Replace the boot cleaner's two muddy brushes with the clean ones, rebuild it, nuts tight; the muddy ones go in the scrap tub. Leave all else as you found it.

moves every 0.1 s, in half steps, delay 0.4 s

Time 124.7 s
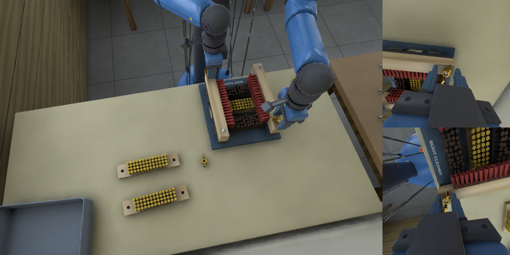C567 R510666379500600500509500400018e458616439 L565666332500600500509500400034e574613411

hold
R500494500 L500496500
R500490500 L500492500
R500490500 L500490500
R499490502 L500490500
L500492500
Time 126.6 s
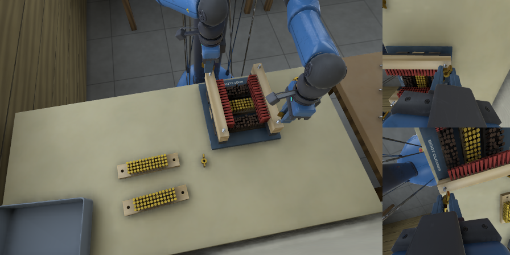C567 R506657379500600500503500400017e458616441 L566657331500600500493500400017e574612409

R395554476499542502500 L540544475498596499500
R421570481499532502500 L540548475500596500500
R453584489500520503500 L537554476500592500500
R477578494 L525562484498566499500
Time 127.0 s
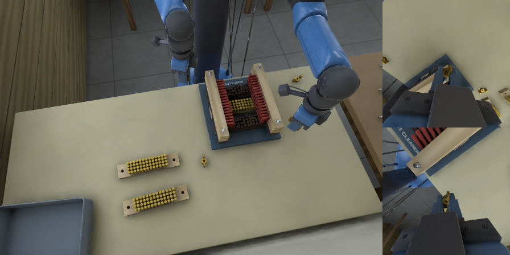C567 R484667373501600500472501404018e465614450 L574663326500600501431500428017e577610405

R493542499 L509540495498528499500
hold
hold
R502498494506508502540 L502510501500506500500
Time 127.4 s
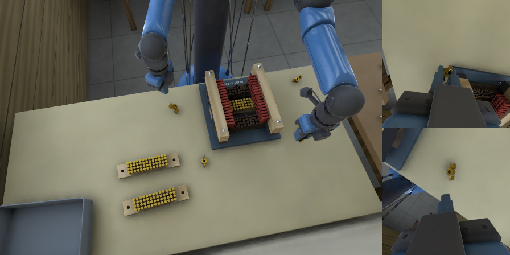C567 R466682369501600500450501414000e473615448 L583674320500600501400500491017e579608399

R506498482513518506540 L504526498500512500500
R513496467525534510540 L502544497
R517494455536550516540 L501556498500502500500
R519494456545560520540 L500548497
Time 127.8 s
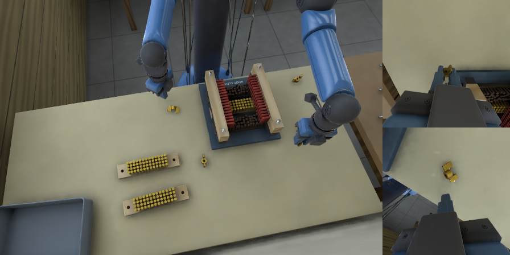C567 R466687369500600500449500414000e473615447 L584679319500600500400500504017e580607398

R518496464550564521534 L501532498
R515500474548566520500 L500522500
R512502484547566521500 L499516502
R512502491544560519500
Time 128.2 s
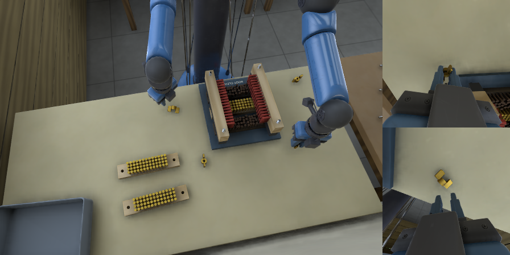C567 R468687363495598519429510430030e471618430 L585688319500600500400500509017e580605395

R511504493538554517500
R509504495533548516500
R509502495527538511500 L502500501
R507502498518524506500
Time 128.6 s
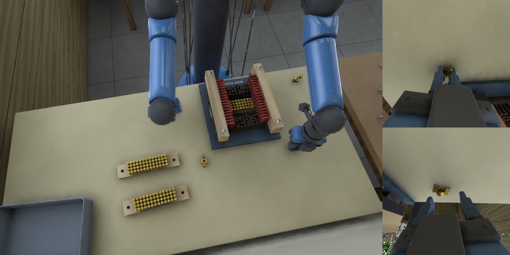C567 R472687356499583556403513479064e471615400 L585694319500600500400500509017e580603392

R503502500508510503500
hold
hold
hold
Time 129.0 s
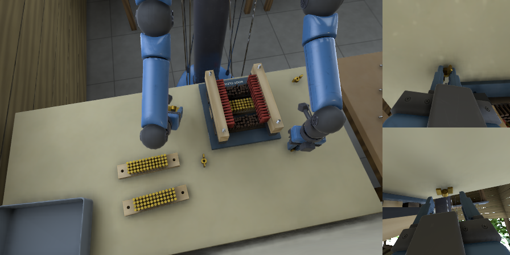C567 R474687355514567573401502517064e469607380 L585694319500600500400500509017e580603392

hold
L498500499
R497500500
hold
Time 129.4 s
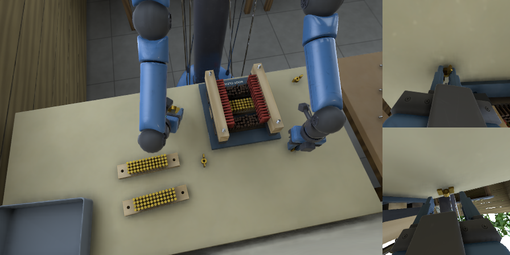C567 R474688354516564575402500521064e468605376 L585694319500600500400500509017e580603392

hold
hold
R503508510 L500498500500500500540
R505518517 L500498500500500500540
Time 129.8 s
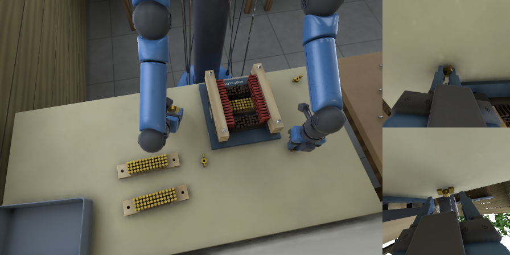C567 R474688354516564575402500521064e468605376 L585694319500600500400500509017e580603392

R505520517500502500500 L500500500500500500540
R504518514 L499500502500500500540
R503512510 L500500500499500502537
L500500500
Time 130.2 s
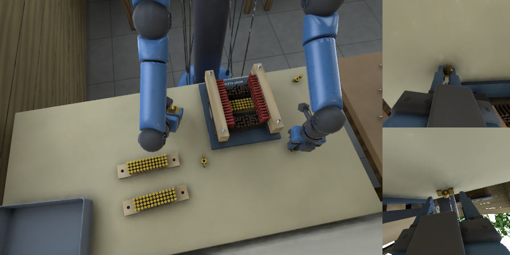C567 R474689356516564575402500521064e468605377 L585694319500600500400500509017e580603392

hold
hold
hold
hold
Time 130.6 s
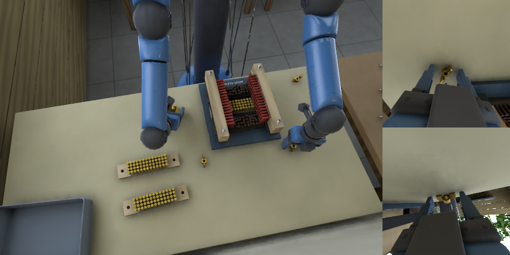C567 R475692358517564575402500522064e469605377 L585694319500600500400500509059e580603392

R499500502500500500460
R499500502500500500460
R500498500500500500460
hold
R500500500500500500460
R500500500500500500460
R500500500500500500490
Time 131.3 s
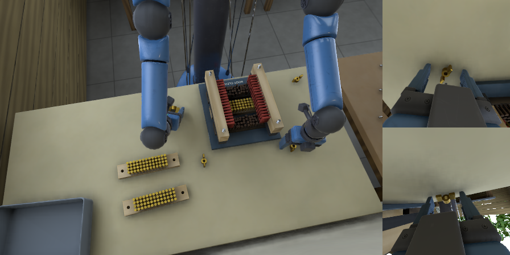C567 R475692358517564575402500522063e468605377 L585694319500600500400500509075e580603392

R500500500500500500490
R500494497500498500490 L500490500
R499484492498498499500 L500472500
R495480491489492491500 L499454502
R490486497475480480500 L499438502
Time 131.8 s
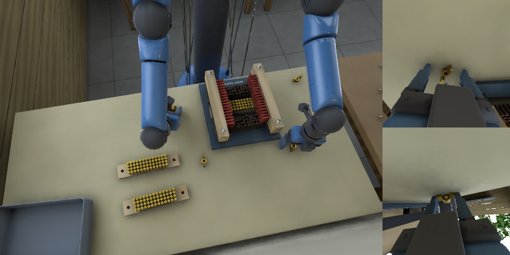C567 R475692358517564575402500522044e468605377 L585694319500600500400500509075e580603392

R489490504467472471500 L499426504
R488494509458462462500 L495408509
R485498509446454455500 L488394521501498498500
R484498510443452453500 L475406541501494498500
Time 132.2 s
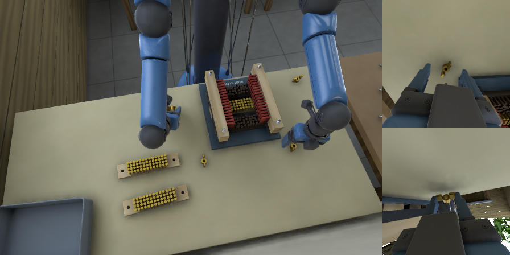C567 R474689356516568571402506517044e469608381 L585687319500600499400500509075e580605395

R487494510443452453500 L459432565502490501500
R487496510441450451500 L446466588502486501500
R489496511443450450500 L437492603502484501500
R490498513444450451500 L433508611503484500500
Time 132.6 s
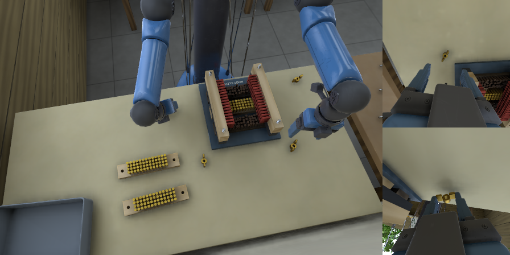C567 R471688358521584549409535479044e469616402 L583666322500600499400500508075e579609401

R490498513443450453500 L432514609501484498500
R489500514441452451500 L436516605500484500500
R489500517443452453500 L443516595502484501500
R491500518446452455500 L457514571502488501500
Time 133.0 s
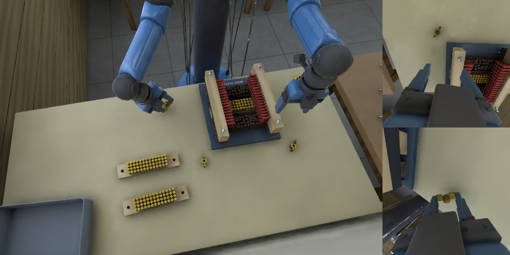C567 R469687360542588522442545432044e470618420 L571660342500600499400500497075e576615418

R490502515451458459500 L473510545502494501500
R493510509467472474500 L487508520
R496518505486486489500 L495504503
R499514502495494496500
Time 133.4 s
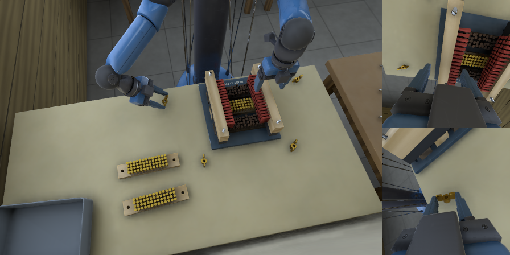C567 R466687364568573506486520403044e470618423 L557663364501600500401500486075e577618438

R500504500
hold
hold
hold
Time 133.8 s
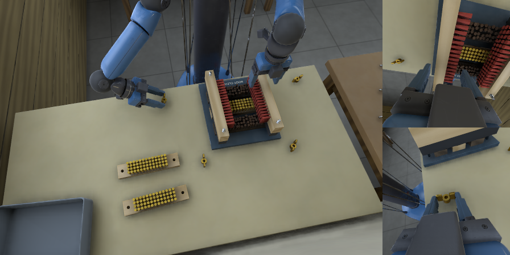C567 R465690366579561505506501400044e466618417 L555664367500600500401500484075e578618443

hold
R500506500
R500510500
R500508500
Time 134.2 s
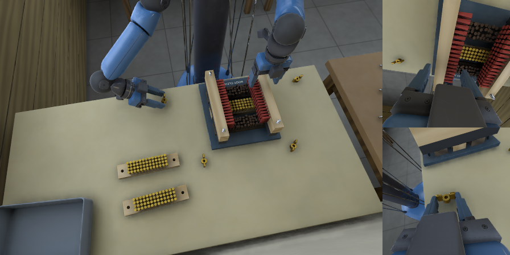C567 R465690366579562505506500400044e465618417 L555664368500600500401500484075e578618443

R500506500
hold
hold
R500500500500500500532
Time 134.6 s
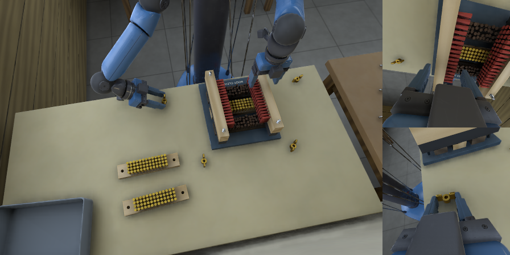C567 R465692366579561505506500400044e465618416 L555664367500600500401500484075e578618443

hold
hold
hold
hold
hold
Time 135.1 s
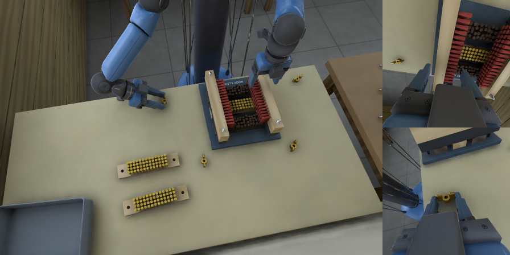C567 R465692366579561505506500400044e464618416 L555664368500600500401500484075e578618443

R500498500
R497486498500504503500
R495474493505512507500
R502460481515530517500
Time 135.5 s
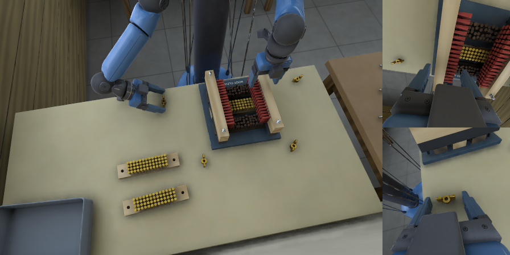C567 R465692366579561505506500400076e464618416 L555664368500600500401500484075e578618443

R512450471522548527500
R525448469527560534500
R535448469530564536500
R546452477527562534500
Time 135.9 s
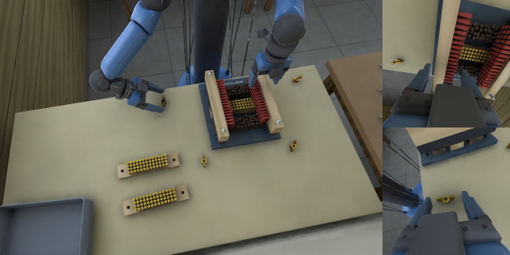C567 R464689365577563503502502400076e466618418 L555664367500600500401500484075e578618443

R555456488524558531500
R562458495523554529500
R566458501523550526500
R570460504523550526500
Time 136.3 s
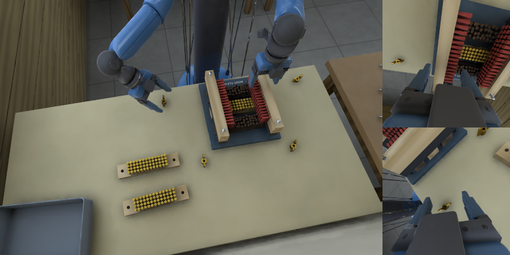C567 R469678358557582489459516410076e476618433 L555664368500600500401500484075e578618443

R579466506520548526500
R591478510520544523500
R597488513518540519500
R597498513515532517500
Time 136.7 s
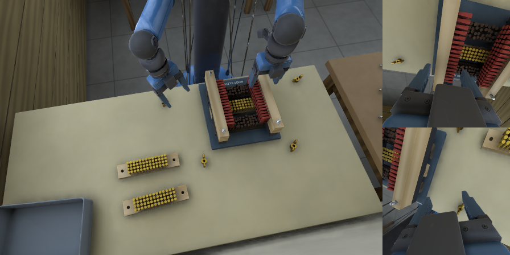C567 R483669357530594486423516439076e473616444 L555664368500600500401500484075e578618443

R586506514513524513500
R561506510509516507500
R535504507508510503500
R515502504
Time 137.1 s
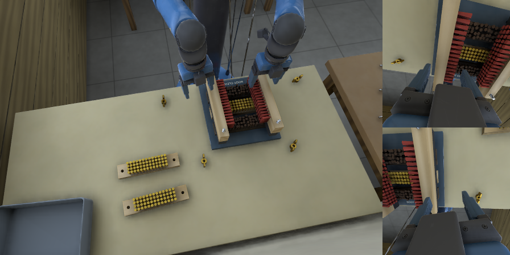C567 R502663359508599493405505470076e466617435 L555664368500600500401500484075e578618443

hold
hold
R500508500 L500508500
R500518500 L502518501
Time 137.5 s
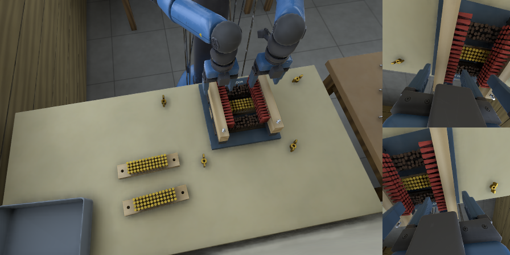C567 R516664361500600500401499483076e470618425 L555664367500600500401500484075e578618443

R500530500 L502530501
R500538500 L500538500
R499534502 L500534500
R499522502 L499522502
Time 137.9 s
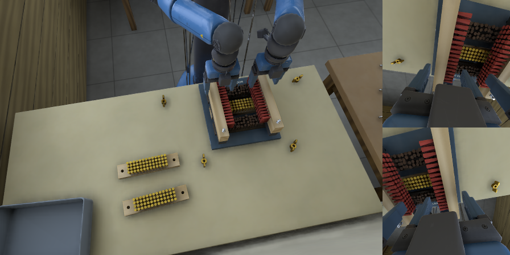C567 R516665361500600500401500484076e470618425 L555665367500600500401500484075e578618443

R500510500 L499510502
hold
hold
hold
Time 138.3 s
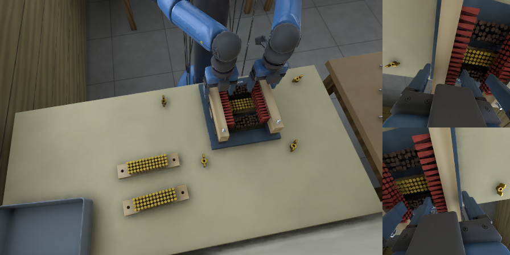C567 R516672361500600500401500484076e470618426 L555672368500600500401500484075e578618444

hold
R500500500500500500472 L500500500500500500473
hold
hold
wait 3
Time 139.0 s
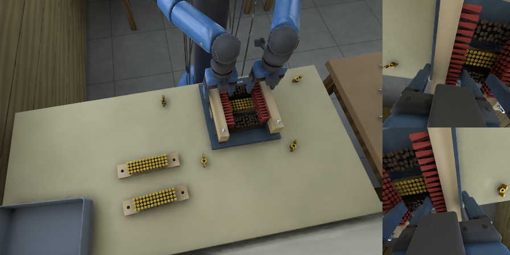C567 R516673361500600500401500484076e470618426 L555673368500600500401500484075e578618444

hold
hold
R500492500 L500490500
R500476500 L500476500
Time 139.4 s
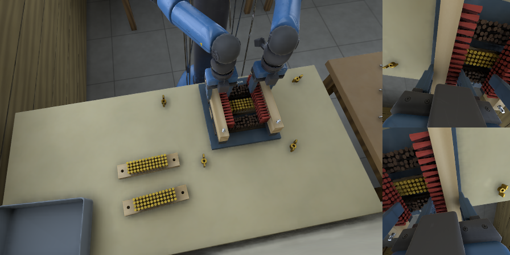C567 R516673361500600500401500484056e470618426 L555673368500600500401500484057e578618444

R500454500 L501452498
R500430500 L500430500
R500422500 L502422501
R496426499 L504428501498498499500
R479448494 L522448497500494500500
